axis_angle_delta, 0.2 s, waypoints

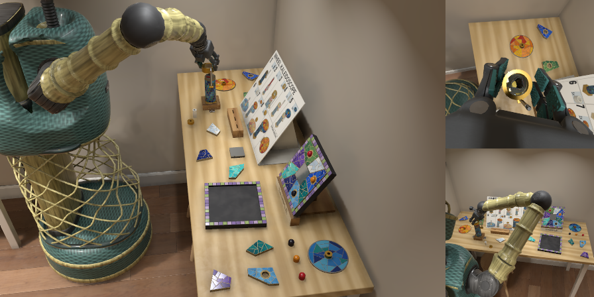R 616 121 990, 22 53 -82, 92 -38 0, 55. Camera 608 -1490 1808, 3 78 -62, 100 -4 0

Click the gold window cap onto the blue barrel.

position: 0.7 0.5 -1.4; rotation: -0.92 0.40 0.00 4.3; gripper: 4.5
